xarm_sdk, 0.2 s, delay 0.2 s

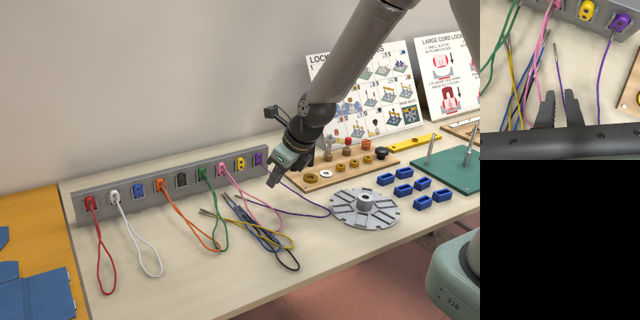R 213 -461 88, 19 -36 -91, -89 -46 0, 13. Camera 663 232 606, -40 -77 -49, -89 46 0
arm.set_servo_cartesian([212.8, -461.0, 87.6, 179.8, -24.0, -62.5])
arm.set_gripper_position(100)

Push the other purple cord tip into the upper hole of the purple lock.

arm.set_servo_cartesian([221.5, -481.8, 92.0, 180.0, -28.3, -46.8])
